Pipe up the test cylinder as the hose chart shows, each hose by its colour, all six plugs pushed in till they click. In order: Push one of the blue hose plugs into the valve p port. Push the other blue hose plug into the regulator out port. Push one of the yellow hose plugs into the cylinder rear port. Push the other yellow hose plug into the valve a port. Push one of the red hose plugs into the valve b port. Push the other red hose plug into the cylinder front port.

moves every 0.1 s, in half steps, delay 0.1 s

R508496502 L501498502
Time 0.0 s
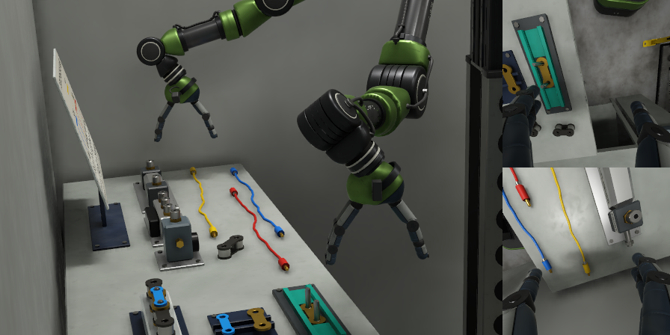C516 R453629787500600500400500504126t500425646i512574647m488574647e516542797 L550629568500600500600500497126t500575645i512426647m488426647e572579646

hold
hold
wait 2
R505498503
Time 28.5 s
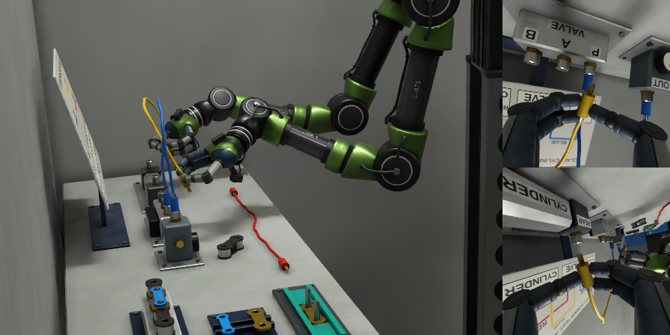C516 R444630745473527408594489469009t500486628i512511629m488514629e561624802 L458629683415538464542509410007t500511627i512486631m488487630e579631701

R479506439467502500500t500513493i500489494m500487493 L452506539503484552500
R475508454477502500500t500511494i500490494m500489494 L458506526501488537500t500491495
R474510473 L464506511501494521500t500492496i500510495m500508496
R481506487 L477504500
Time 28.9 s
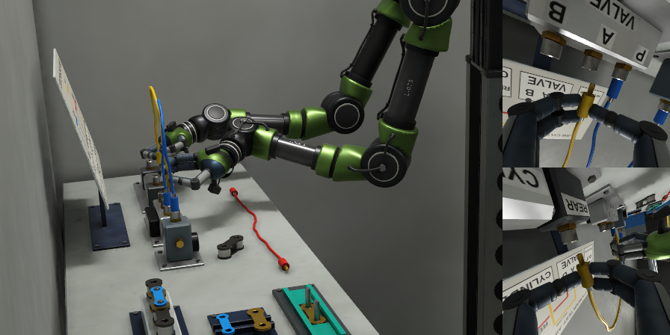C516 R440630735473510404594482471009t500486628i512511629m488514629e558622799 L450630689412512455547523415007t500511627i512486631m488487630e573630704

R491502496498500499500
L498500499
hold
hold
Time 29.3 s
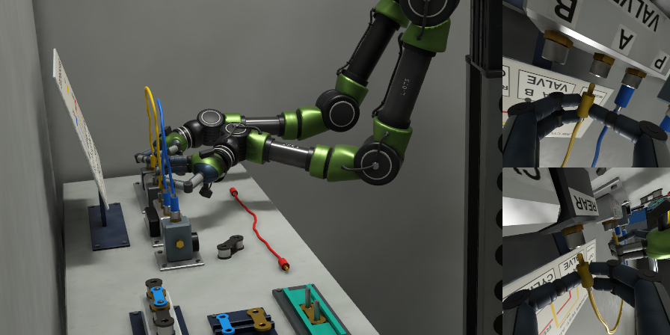C516 R438631733472507404594482471009t500486628i512511629m488514629e555620798 L447631689412509454547525415007t500511627i512486631m488487631e571629705

R502498501
R502500501 L502500501501500498500
R504504499 L504504499500500494500
R504506499 L506508500501500490500
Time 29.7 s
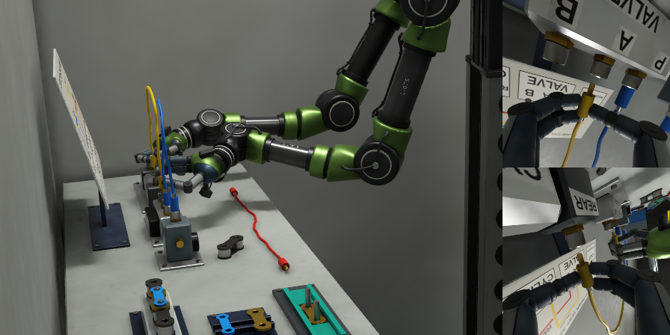C516 R437631733472507404594482471009t500486628i512511629m488514629e555620798 L447631689412509454547525415007t500511627i512486631m488487631e570629705

R504510499 L506510502
R504510501 L504512501
R502512501 L502512501
R502512501 L502512501
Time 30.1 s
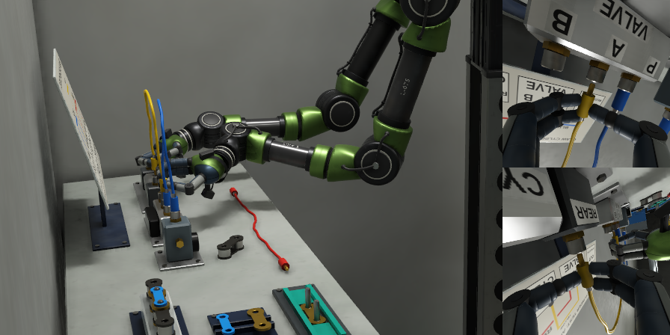C516 R438633733472507404594482471009t500486628i512511629m488514629e555620798 L447633689412513454548523415007t500511627i512486631m488487631e570629705

R502512501 L502512501
R502512501 L502514501
R502514499t500512493m500488493 L502514501t500491495i500511494
R502516499t500514492i500488493m500486492 L502518501t500490494i500512494m500509495
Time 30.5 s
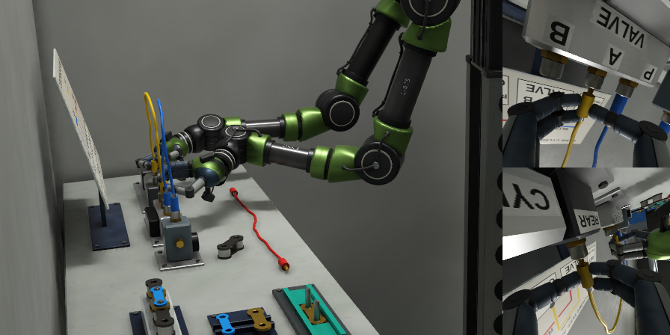C516 R438635733472507404594482471009t500486628i512511629m488514629e555620798 L447634689412513454548523415007t500511627i512486631m488487631e571629705

R502520499t500515490i500487492m500485491 L502520501t500489493i500513493m500510494
R502522499t500516490i500486492m500484491 L501520498t500488493m500511494
R502522499t500516490 L502522499
R502526499m500484490 L502524499
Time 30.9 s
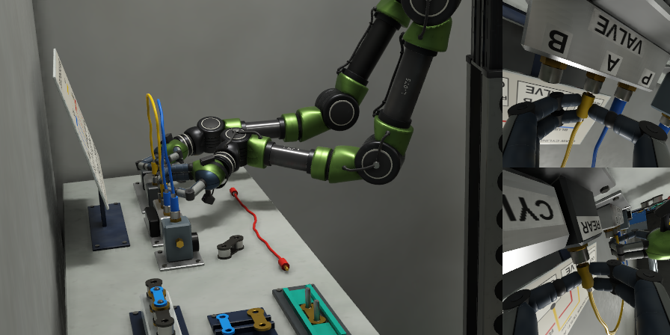C516 R438636733472507404594482471009t500486627i512511629m488514629e554620798 L447636689412512454548523415007t500510627i512486631m488487630e570629705

R502528499 L500528500
R502532499 L500532500
R502536499t500517488m500485492 L501534498
R502532499 L501532498
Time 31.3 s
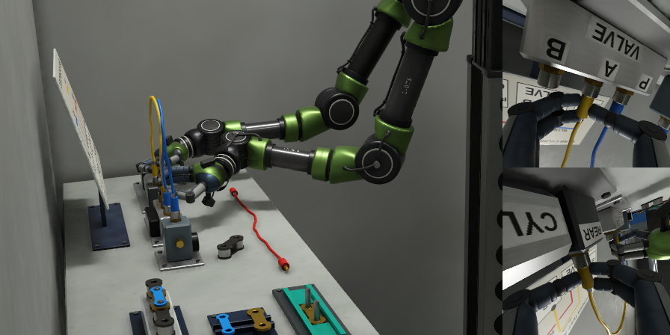C516 R438637733472507404594482471009t500487627i512511629m488514629e553619797 L447637689412512454548524415007t500510627i512486632m488487630e570628705

L500534500
R496504499500500500500 L496504499500500500500
L498504499501500496500
L498504499
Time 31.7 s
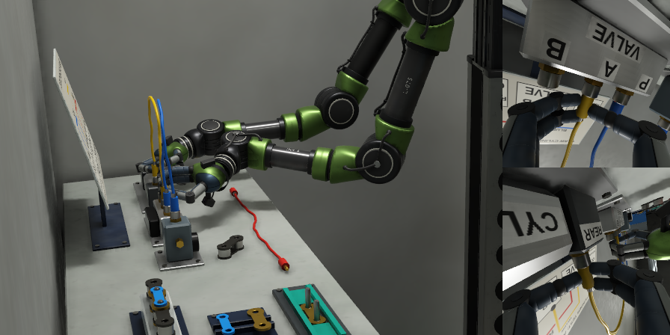C516 R438637733472507404594483471009t500487627i512512629m488515629e553619797 L447637689412512454548524415006t500510627i512486632m488487631e570628705

L498504499499500498500
hold
hold
hold
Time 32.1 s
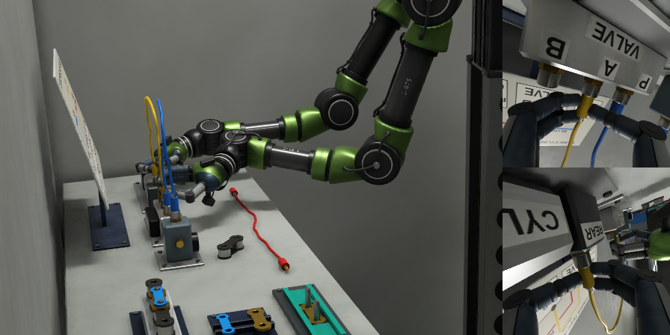C516 R437637733472507404594482471009t500488626i512512629m488515630e553619797 L447637689412513454548524415006t500510627i512486632m488487630e570629705

hold
R499506502t500514491i500486493m500485493 L503504503t500490494m500510494
R501506504t500506496i500493497m500493497 L505504503t500493495i500510494m500508495
R500506506t500499500i500499500m500499500 L507504504t500501500i500503497m500501498
R501504511t500498500i500501500m500501500 L511504505499500496500t500509502i500496499m500494500
R507504527507500498500t500497500i500502500m500502500 L520504509501502488500t500511503i500494499m500492500
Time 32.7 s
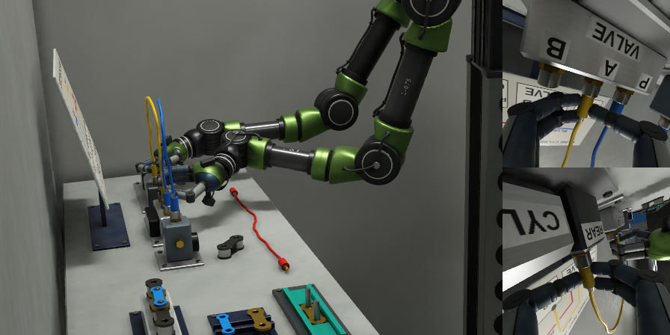C516 R437637733472507404594482471011t500487627i512514630m488516630e554619798 L448637689412513454548524415008t500511627i512486632m488487630e571629705

R514500543516498496500t500496500i500502499m500502499 L531502514500506477500t500510502i500494499m500492500
R524492564524498494500i500502499m500501499 L544498520501512463500t500505501i500496500
R535486578533498492500i500503499 L554492524502518453500t500501500i500499500
R546484584537498491500t500497501i500503500 L558490523502524445500m500501500
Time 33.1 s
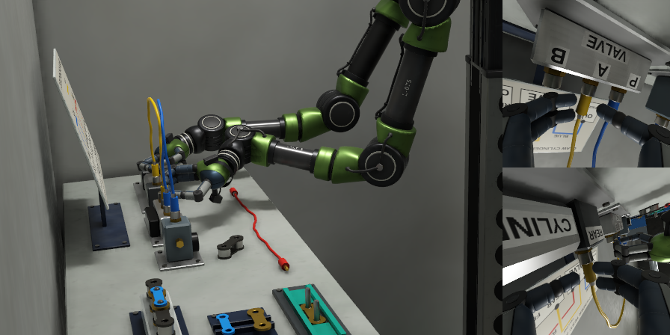C516 R438638739473514405594483471018t500483627i512517630m488519630e556621800 L451638691413523456548518414026t500522629i512479631m488479631e574630704

R552482586540498490500t500497502i500503501 L560492522503528443500
R561482584542498488500t500497502 L559492520501530442500
R567482584542498488500 L559492518501534442500
R578482582542498488500t500499501 L559490518500538444500
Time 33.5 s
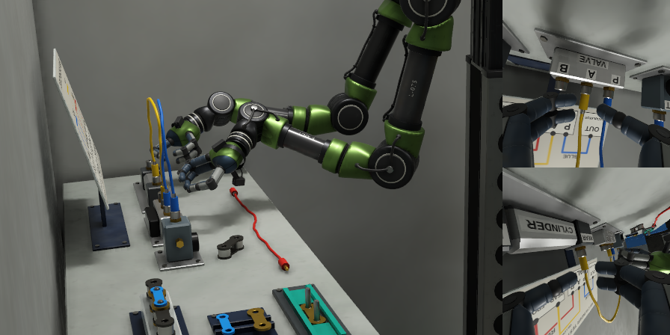C516 R447636753475535410593485468023t500480628i512520630m488520630e563625804 L461637695419550469539506408025t500522629i512479631m488479631e579631703

R586484583540498490500 L559490518500540446500
R591486578538498489500 L560490516499542448500
R594488576538498489500 L560492514499544450500
R596490575536496491500 L559492511498548454500
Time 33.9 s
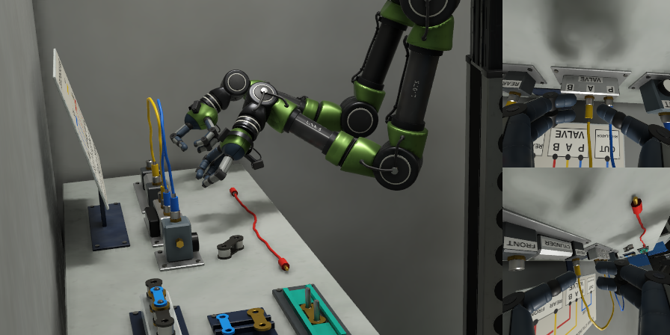C516 R460634767478556420593487465024t500479629i512520631m488520630e570628806 L471636699433573485518497402025t500522629i512479631m488479631e580631702

R599490573536496491500 L559492513497550456500
R599492573536496491500 L557492513496552460500
R599494572536496491500 L555492510494554461500
R599498572534496490500 L553494510493556463500
